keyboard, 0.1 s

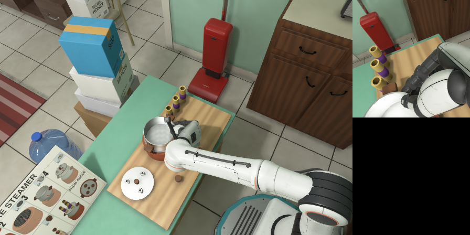R -53 943 497, -51 68 52, 84 27 46, 0, tips 21 54 176, 29 72 178, 6 76 177, -18 71 173, -39 73 155. Camera 1090, -5 87 50, 100 5 0

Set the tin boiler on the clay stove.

> r1 index 0 1 0 middle 0 1 0 ring 0 1 0 little 0 1 0
